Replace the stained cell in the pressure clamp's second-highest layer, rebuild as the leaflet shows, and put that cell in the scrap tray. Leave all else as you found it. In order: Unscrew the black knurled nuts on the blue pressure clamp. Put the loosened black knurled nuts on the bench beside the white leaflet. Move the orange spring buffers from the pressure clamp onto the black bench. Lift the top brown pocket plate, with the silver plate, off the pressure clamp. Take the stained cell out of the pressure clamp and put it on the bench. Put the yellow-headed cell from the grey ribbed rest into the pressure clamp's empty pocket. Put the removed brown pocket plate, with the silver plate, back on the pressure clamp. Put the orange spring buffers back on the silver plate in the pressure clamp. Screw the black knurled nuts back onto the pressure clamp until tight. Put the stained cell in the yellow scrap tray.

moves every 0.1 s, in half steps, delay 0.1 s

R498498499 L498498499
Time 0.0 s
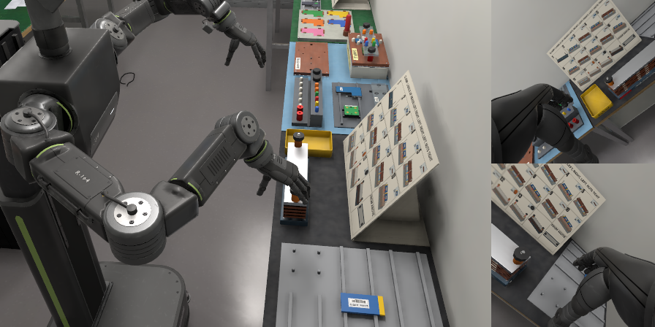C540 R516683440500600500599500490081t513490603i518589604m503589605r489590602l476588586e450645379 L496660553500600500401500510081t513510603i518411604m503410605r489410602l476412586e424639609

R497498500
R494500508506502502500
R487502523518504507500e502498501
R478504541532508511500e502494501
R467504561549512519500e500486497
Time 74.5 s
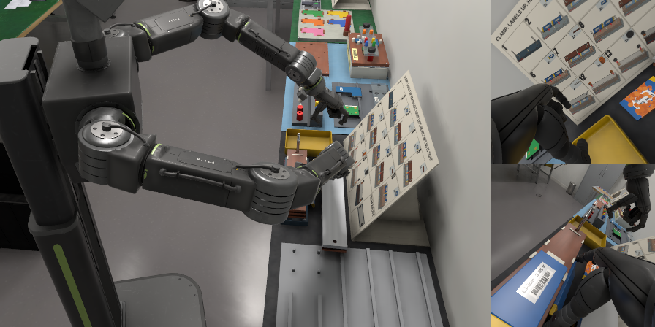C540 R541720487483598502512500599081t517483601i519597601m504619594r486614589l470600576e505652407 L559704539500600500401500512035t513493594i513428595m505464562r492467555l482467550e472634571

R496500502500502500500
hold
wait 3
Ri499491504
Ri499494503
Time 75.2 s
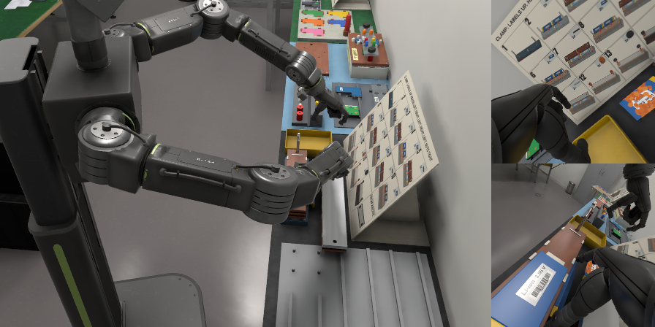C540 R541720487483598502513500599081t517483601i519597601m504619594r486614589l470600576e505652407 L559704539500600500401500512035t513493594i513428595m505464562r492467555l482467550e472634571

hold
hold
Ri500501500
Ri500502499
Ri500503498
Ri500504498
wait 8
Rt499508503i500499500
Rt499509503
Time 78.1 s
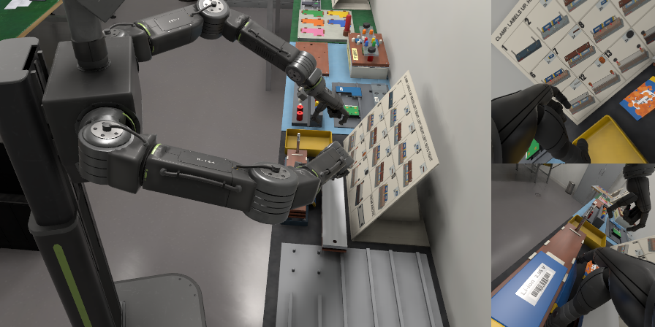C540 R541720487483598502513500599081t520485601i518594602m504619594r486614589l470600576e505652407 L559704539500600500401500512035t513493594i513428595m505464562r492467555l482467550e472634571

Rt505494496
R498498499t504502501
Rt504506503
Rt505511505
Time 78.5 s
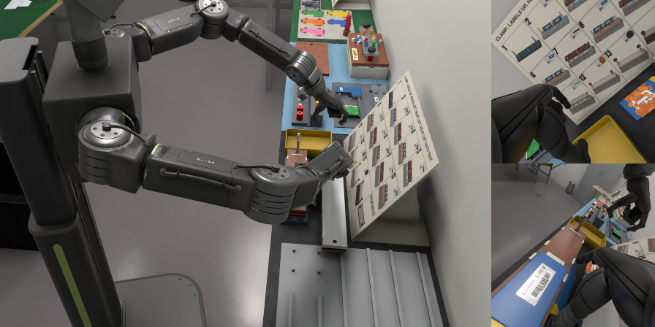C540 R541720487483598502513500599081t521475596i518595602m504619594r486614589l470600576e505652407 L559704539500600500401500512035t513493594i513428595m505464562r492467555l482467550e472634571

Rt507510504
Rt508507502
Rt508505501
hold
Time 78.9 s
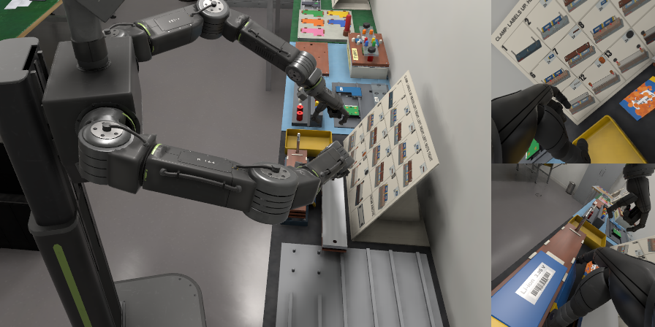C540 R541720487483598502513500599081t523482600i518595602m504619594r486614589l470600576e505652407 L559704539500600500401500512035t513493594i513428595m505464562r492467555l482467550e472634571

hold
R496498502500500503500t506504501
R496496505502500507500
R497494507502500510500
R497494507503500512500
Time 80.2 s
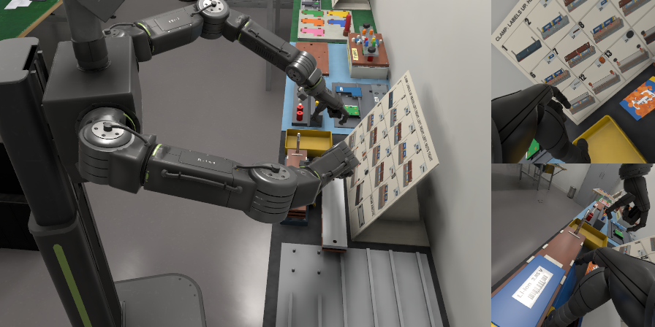C540 R541719488476597503511500599081t522481600i518591604m504619594r486614589l470600576e505653410 L559704539500600500401500512035t513493594i513428595m505464562r492467555l482467550e472634572

Rt499512504i500499500
Rt500511503i499500500
Rt500506502i500504499
Rt501505502
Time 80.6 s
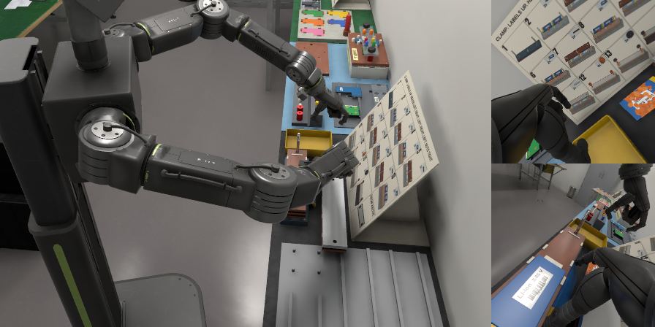C540 R541719488476597503512500599081t520487602i518591604m504619594r486614589l470600576e505653410 L559704539500600500401500512035t513493594i513428595m505464562r492467555l482467550e472634571

Ri501501499
Rt502503501
hold
Ri500502499
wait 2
R498498499i500501500
Ri500502499
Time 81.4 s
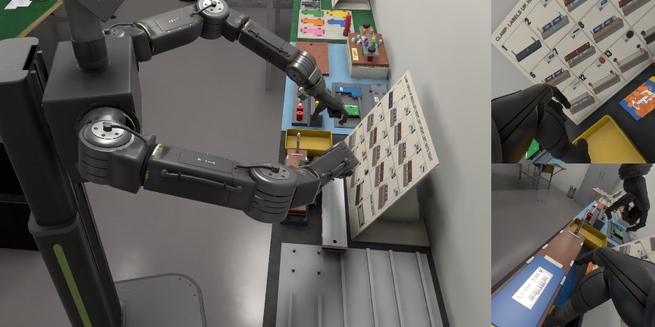C540 R541719488476597503512500599081t520488603i518592603m504619594r486614589l470600576e505653410 L559704539500600500401500512035t513493594i513428595m505464562r492467555l482467550e472634571

hold
Rt501504501i500502499
Rt500505501
hold
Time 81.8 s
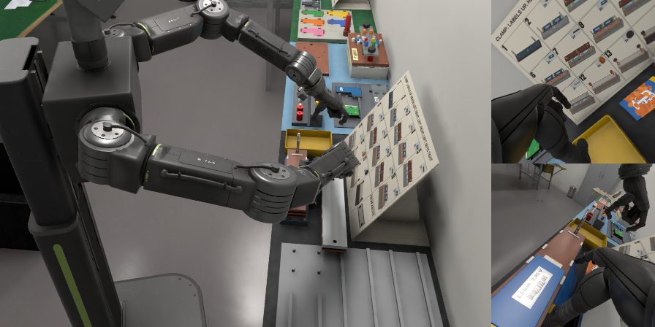C540 R541719488476597503512500599081t520490603i518594602m504619594r486614589l470600576e505653410 L559704539500600500401500512035t513493594i513428595m505464562r492467555l482467550e472634571

Rt500505501
Rt502505501
Rt503505501
Rt504505501i501501500
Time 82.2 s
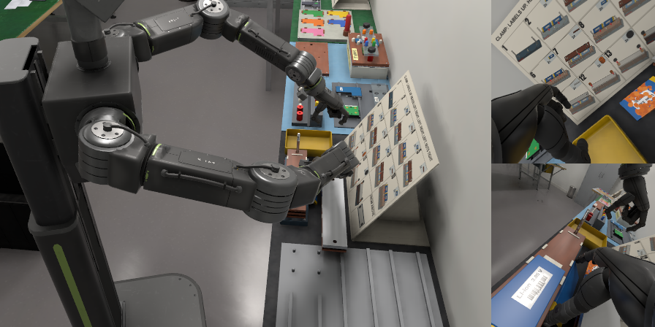C540 R541719488476597503512500599081t520494604i518596601m504619594r486614589l470600576e505653410 L559704539500600500401500512035t513493594i513428595m505464562r492467555l482467550e472634571

R498492499t504505501i500501500
R500482497t504505501i500501499
R501472498t504505501i500501499
R496502499t504505500
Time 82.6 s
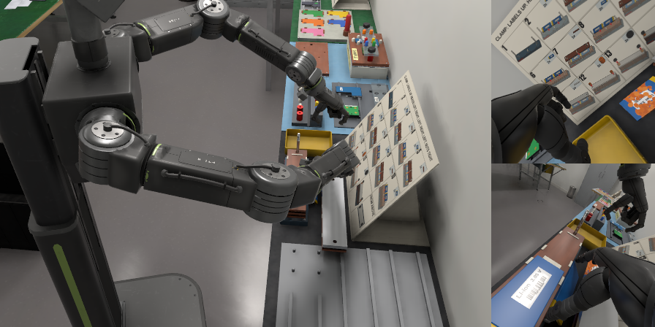C540 R541718488476597503512500599081t522497605i518596601m504619594r486614589l470600576e505653409 L559704539500600500401500512035t513493594i513428595m505464562r492467555l482467550e472634571

R496510499t504504500
Rt504504500
hold
hold
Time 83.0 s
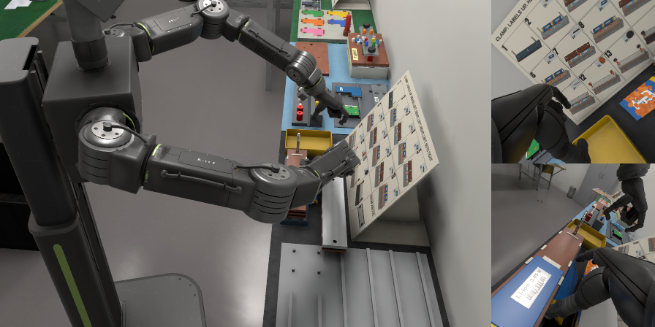C540 R541718488476597503512500599081t523499605i518598600m504619594r486614589l470600576e505653409 L559704539500600500401500512035t513493594i513428595m505464562r492467555l482467550e472634571

Rt502504500
Rt502499500i500503499
Rt499487497i500507496m500498500r501500500
Rt494478492i500510493m499497498r502498499l502502498
R496502499t493474487i500508492m499493498r503499498l503504496
Rt492479487i500507493m500496497r502497499l504505494
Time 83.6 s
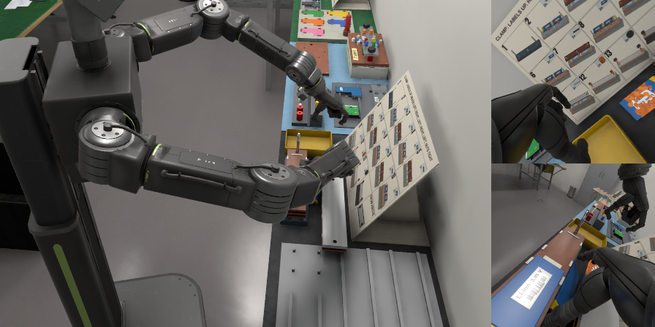C540 R541719488476597503512500599081t519485601i518604597m503616593r488613589l471601575e505653410 L559704539500600500401500512035t513493594i513428595m505464562r492467555l482467550e472634571

Rt495488490m500498497r501499499
Rt497495495i500502497m500498499
hold
R497498500m500498500
R496494505499498494500
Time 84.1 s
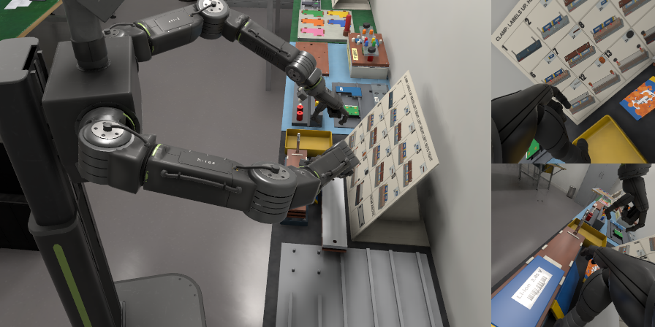C540 R541719488476597503512500599081t513469589i518610590m503611591r489611588l474604571e505654409 L559704539500600500401500512035t513493594i513428595m505464562r492467555l482467550e472634571

R495488509499496489500
R496484512500494484500
R496484512500494484500
R497486510
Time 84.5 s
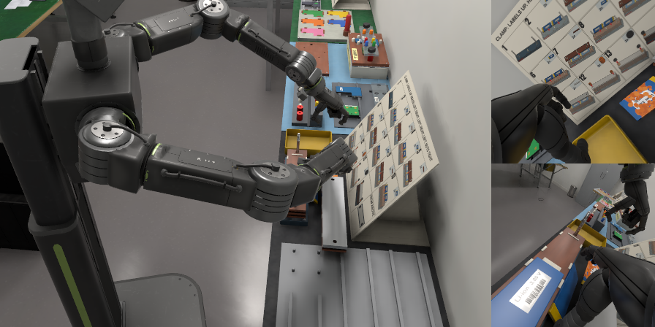C540 R541718489480598502510500599081t513469589i518610590m503610591r489611588l474604571e506652409 L559704539500600500401500512035t513493594i513428595m505464562r492467555l482467550e472634571

R496492505
hold
hold
Rr500498501l500499501
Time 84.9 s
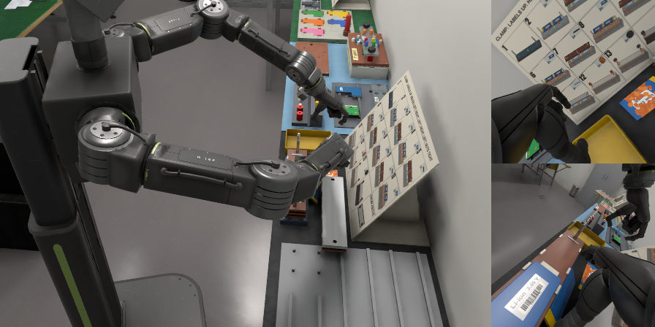C540 R541716490485599502508499600081t513469589i518610590m503610591r489611588l474604571e506651409 L559704539500600500401500512035t513493594i513428595m505464562r492467555l482467550e472634571

R498498499t500505505i500494505m500494505r500492506l502494506
Rt500510509i500489509m500488509r500487509l502490510
Rt500511509i500488509m500488509r500488509l501495505
Rt500509505i500489507m500489507r500495504l500495504
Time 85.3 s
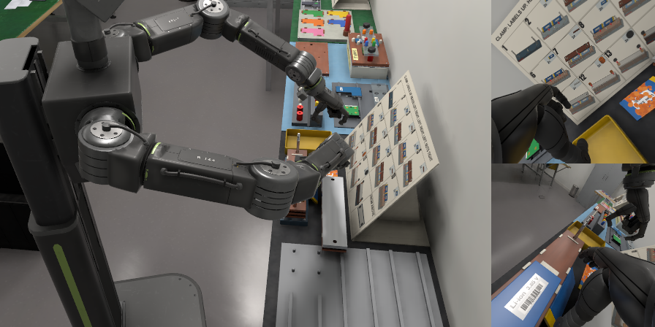C540 R541716490485599502508499600081t512475595i518603596m503603597r489602595l477596580e506651409 L559704539500600500401500512035t513493594i513428595m505464562r492467555l482467550e472634571

Rt500505503m500495503r500495503
Rt500505502m500497502
Rt500499500
Rt500501499i500495502m500497501
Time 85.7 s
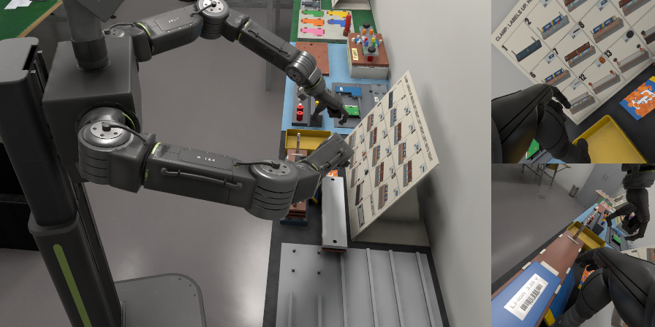C540 R541716490485599502508499600081t513483600i518595601m503596602r489596599l477590584e506651409 L559704539500600500401500512035t513493594i513428595m505464562r492467555l482467550e472634571

Rt500506501i500492503m500495501
Rt500510503i500492503m500495501
Rt500509503
Rt500507503
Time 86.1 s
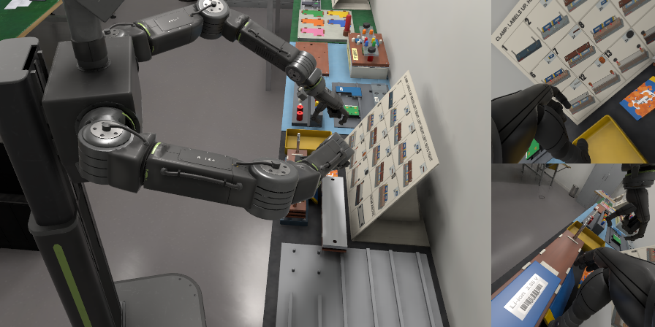C540 R541716490485599502508499600081t512489601i517588604m503591603r489595599l477590584e506651409 L559704539500600500401500512035t513493594i513428595m505464562r492467555l482467550e472634571

Rt500494498i500508497m500504499
Rt500492498i501510496
Ri501510496
R497498498500502497500i501506497m500502500
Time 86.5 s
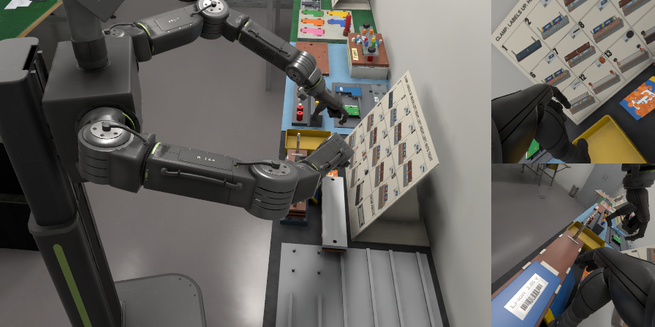C540 R541716490485599502508499600081t512486601i518594601m503594602r489595599l477591584e506651409 L559704539500600500401500512035t513493594i513428595m505464562r492467555l482467550e472634571

R496500499498510496500
R494502498497518495500i500499501l499503498
R494502498497516495500i500497502
hold
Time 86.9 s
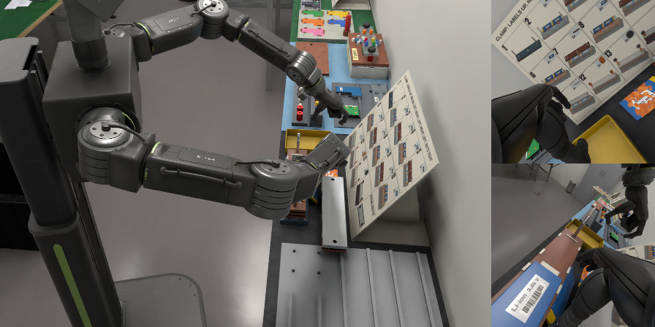C540 R541717490487599502514500599081t512485601i518597600m503595602r489595599l477592583e506650408 L559704539500600500401500512035t513493594i513428595m505464562r492467555l482467550e472634571

Ri500497501
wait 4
R497500500
R497502500
R497508500e501502508
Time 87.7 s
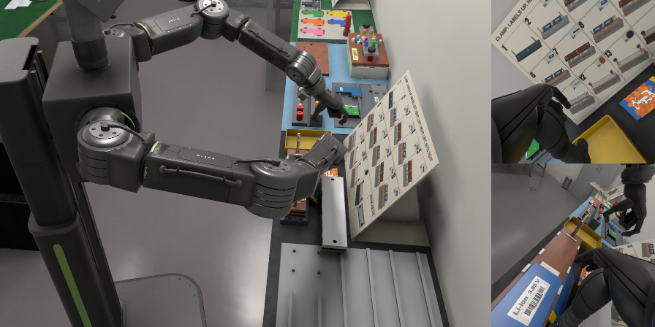C540 R540717490488599501517501599081t512484601i518594601m503595602r489595599l476594582e506649407 L559704539500600500401500512035t513493594i513428595m505464562r492467555l482467550e472634571

R496510499
R496512499
R494512501
R496512502
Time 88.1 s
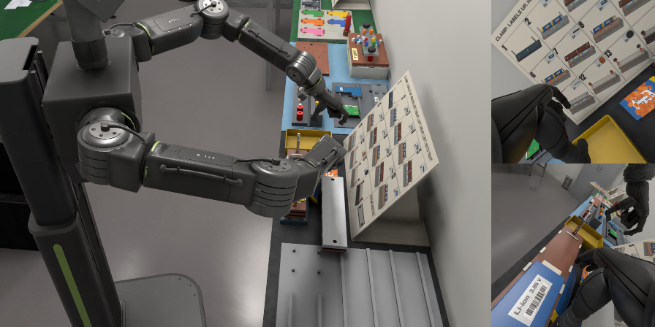C540 R540718490488599501517501599081t512484601i518594601m503595602r489595599l476594582e506649408 L559704539500600500401500512035t513493594i513428595m505464562r492467555l482467550e472634571

hold
hold
hold
hold
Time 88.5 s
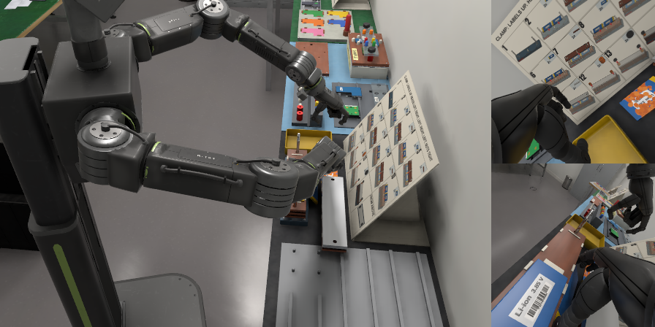C540 R540720491488599501517501599081t512484601i518594601m503595602r489595599l476594582e506650409 L559704539500600500401500512035t513493594i513428595m505464562r492467555l482467550e472634571

Rt500503502i500498501m500496502r500497502l500493505
Rt500505503i500493504m500495503r500496503l501492505
Rt500506503i500492504m500495503r500495503
Rt500502501i500496502m500495501r500494501l500497502
R497498498500498500500t500503501i499500500m500499500r500493500l500499501
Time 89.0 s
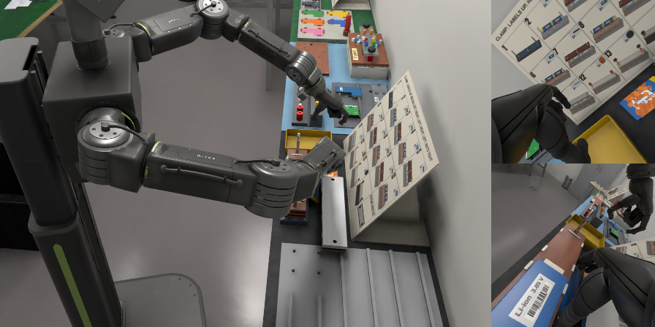C540 R540720491488599501517501599081t512488603i518590604m503591605r489592602l477586587e506650409 L559704539500600500401500512035t513493594i513428595m505464562r492467555l482467550e472634571

Rt500508503i500498501m500499500
Rt501513503i500495501m500499500
Rt501513503i500493502m500498500
Rt501513503i500492502m500496500l500499500
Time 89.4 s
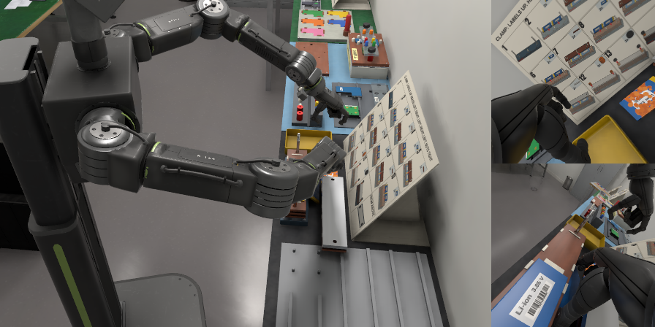C540 R540720491488599501516501599081t512490603i517590604m503589605r489585602l477585587e506650408 L559704539500600500401500512035t513493594i513428595m505464562r492467555l482467550e472634571

R497500500i500491503r500498500l500498501
Rt501509503
Rt501505502i500493502m500501500
Rt502508503i500494502m500501500
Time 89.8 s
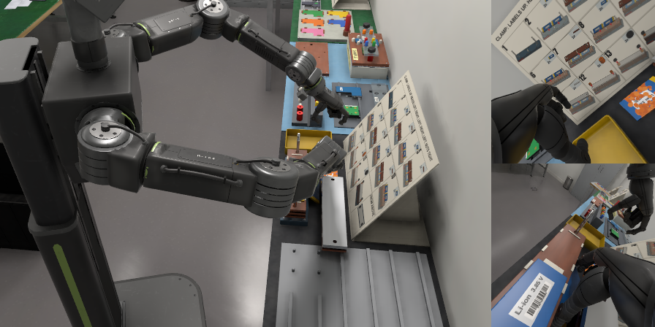C540 R540720491488599501516501599081t511493603i517589604m504585605r489583602l477583588e506650409 L559704539500600500401500512035t513493594i513428595m505464562r492467555l482467550e472634571

Rt502508503i500494502m500500501
hold
Rt503510502i500493502m500498500l500499500
Rr500499500
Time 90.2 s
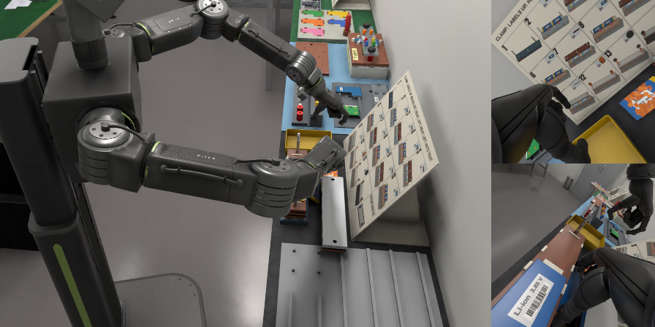C540 R540720491488599501516501599079t509496605i517588605m504585606r489583602l477583588e506650409 L559704539500600500401500512035t513493594i513428595m505464562r492467555l482467550e472634571

Rt503509502i500493502m500498500r500498500l500499501
Rt503509502i500492502m500498500r500497500l500499501
Rt503505501i500493502
Rt504503501i500494502m500500499
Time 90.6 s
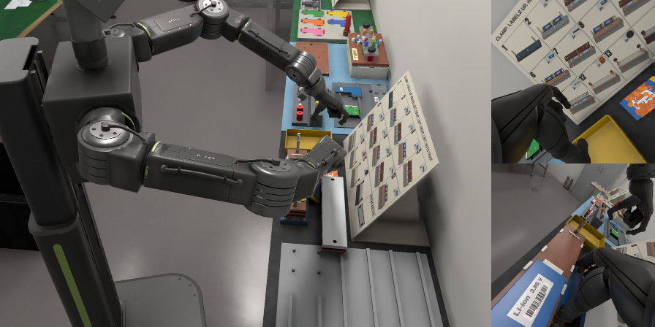C540 R540720491488599501516501599074t509498605i517588605m504583606r489581602l477582589e506650409 L559704539500600500401500512035t513493594i513428595m505464562r492467555l482467550e472634571

R498498499t504501500i500495501
Rm500501500
hold
Ri500498500
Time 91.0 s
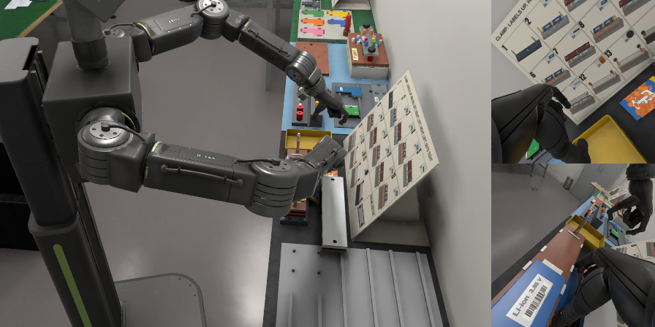C540 R540719491488599501516501599076t510495604i517585605m504583605r489580602l477581589e506650409 L559704539500600500401500512035t513493594i513428595m505464562r492467555l482467550e472634571

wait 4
Rt501505501i501500500
Rt501503501
R497502498t500501500i501500500
R495504496t500499500i500501500m500501500r500501500
Rt501498500m500502500r500502500l500501499
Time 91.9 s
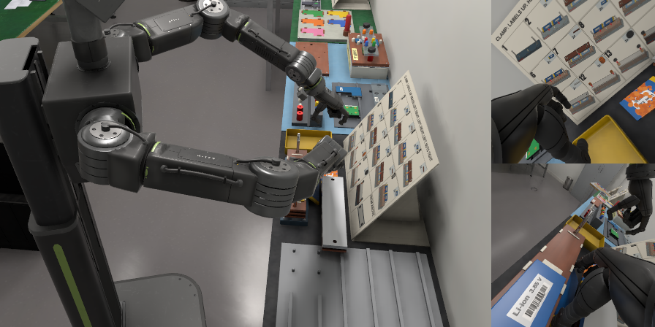C540 R540719491488599501516501599077t509495604i518585606m504583606r489580602l477581589e506650409 L559704539500600500401500512035t513493594i513428595m505464562r492467555l482467550e472634571

R497502498t501498500i499503499m500503500r500503500l500502499
R501500498t501497499i500503499m500503500r500503500l500503498
R504496498t502493498i500507497m500507499r500508500l499508496
R510494498t503488494i500509495m500509496r500514497l499513492
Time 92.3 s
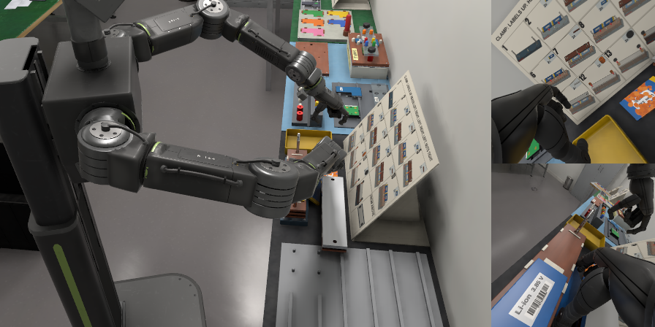C540 R540720491488599501516501599081t509493604i517587605m504586606r489583602l477581589e506650409 L559704539500600500401500512035t513493594i513428595m505464562r492467555l482467550e472634571

R510494498t504488494i500507497m500508497
Rt502495497i501505497r500507497l500507495
Rt502500500m500502499
hold
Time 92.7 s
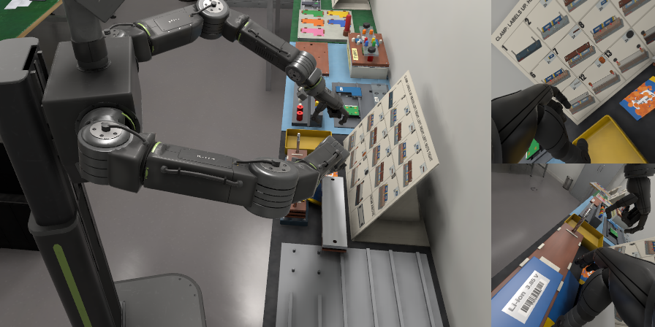C540 R542719490488599501516501599081t513481598i517593602m503595603r489596599l476592583e506650409 L559704539500600500401500512035t513493594i513428595m505464562r492467555l482467550e472634571

Rt501502501i500502498
Ri500503498
Rt499500500i500503498
Rt499500500i500503498
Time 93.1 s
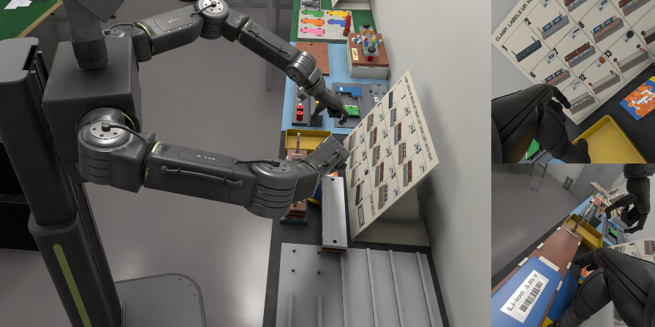C540 R542719490488599501516501599081t514484600i518592603m503596602r489596599l477592583e506650409 L559704539500600500401500512035t513493594i513428595m505464562r492467555l482467550e472634571

R497498498499500494500i500503498
R498500496502498488500i500503498
R498502493501498480500i500503498
R496506492498496473500i500503498
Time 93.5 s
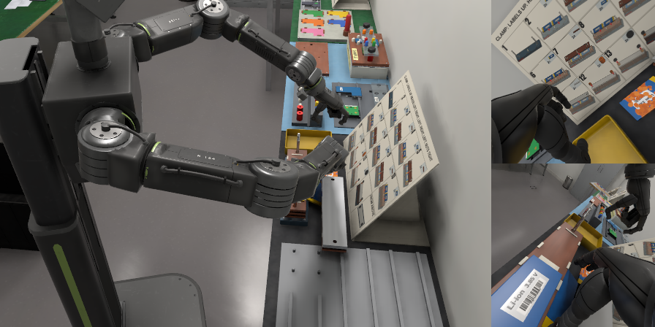C540 R542719490491600501515500599081t513484600i517592603m503596602r489596599l477592583e506650409 L559704539500600500401500512035t513493594i513428595m505464562r492467555l482467550e472634571

R496506492498496470500i500503498
R496508492500494472500i500504498
R497508495500496477500
R497512495
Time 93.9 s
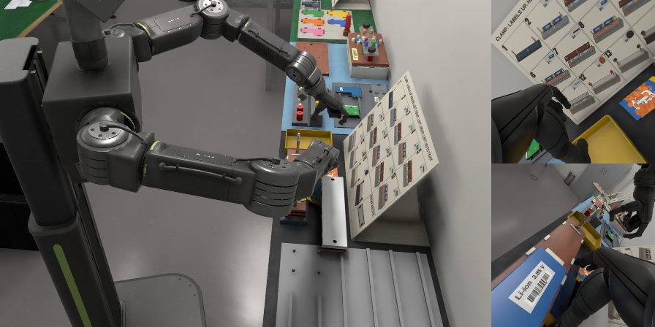C540 R543721489506600501513498599081t513484600i517592603m503596602r489596598l477593582e506647406 L559704539500600500401500512035t513493594i513428595m505464562r492467555l482467550e472634571

R497512498
R497512498500500497500
R497512498e501504508
R497512498
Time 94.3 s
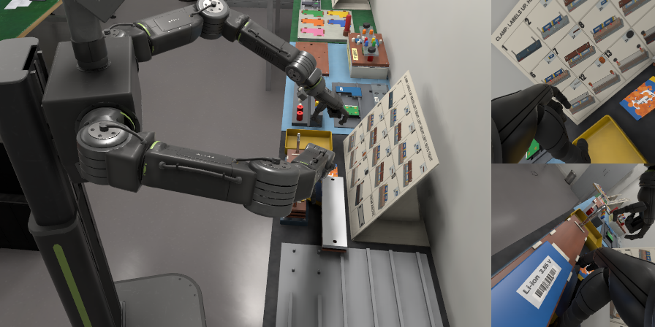C540 R543723489511599501512498599081t513484600i517592603m503596602r489596598l477593582e506647406 L559704539500600500401500512035t513493594i513428595m505464562r492467555l482467550e472634571

R497512498
R498512499
hold
Ri501503498
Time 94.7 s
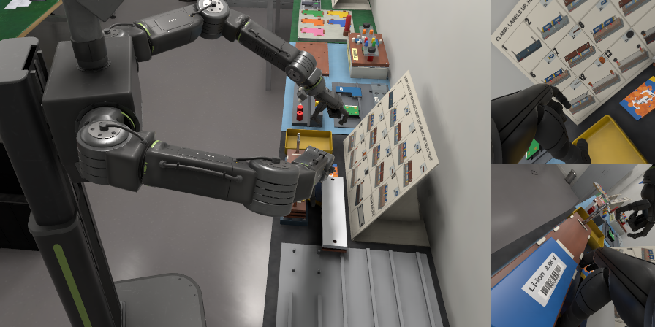C540 R543725489511599501513498599081t513484600i517592603m503596602r489596598l477593582e506647406 L559704539500600500401500512035t513493594i513428595m505464562r492467555l482467550e472634571

Ri501503497
Ri501504496
Ri500503497
Ri500501499
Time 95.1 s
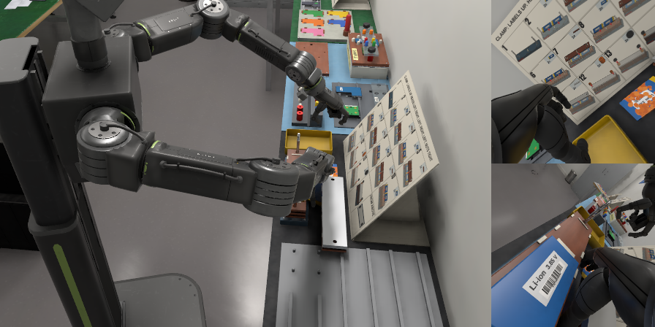C540 R543725489511599501513498599081t513484600i518595600m503596602r489596598l477593582e506648407 L559704539500600500401500512035t513493594i513428595m505464562r492467555l482467550e472634571

Ri500500501
R496500499i500499501
R496502499501500498500
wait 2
R497500498
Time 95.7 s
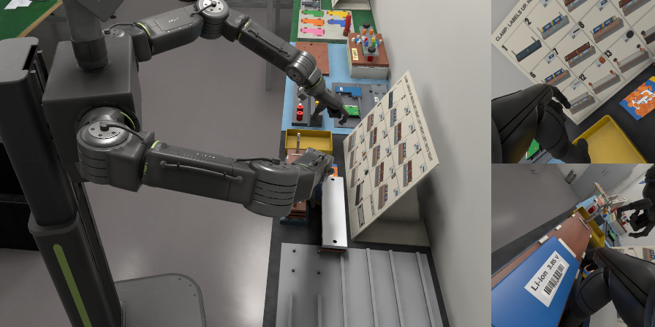C540 R543726489511599501513498599081t513483600i518595601m503596602r489596598l477593582e506648407 L559704539500600500401500512035t513493594i513428595m505464562r492467555l482467550e472634571

hold
hold
Rt500505503i500496503m500495503r500495503l500494504
hold
Rt500506503i500494503r500495503
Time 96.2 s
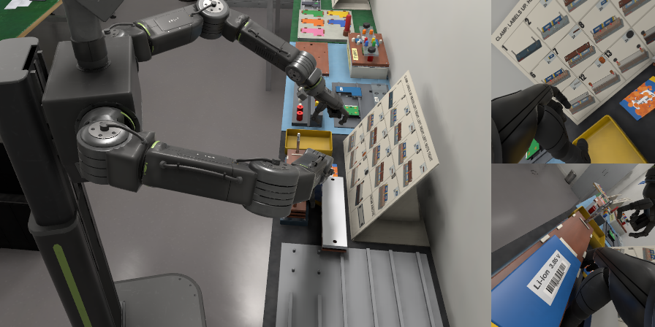C540 R542726488511599501513498599081t513485601i518594602m503594603r489594600l477590585e506648406 L559704539500600500401500512035t513493594i513428595m505464562r492467555l482467550e472634571

Ri500496502m500500499r500494502l500498501
Rt500509503i500494502m500500499r500495501
Rt501511503m500499500
hold
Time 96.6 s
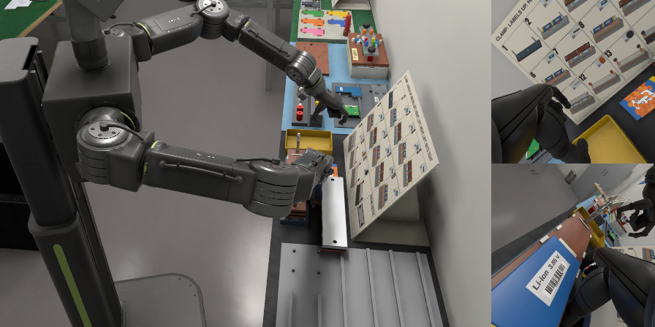C540 R542726488511599501513498599081t512486602i518592603m503591604r489588602l477585587e506648406 L559704539500600500401500512035t513493594i513428595m505464562r492467555l482467550e472634571

Rt501510503i500495502l499502499
Rt501510503i500493503
Rt500511503i500492503m500498500
Ri500491503l500499500
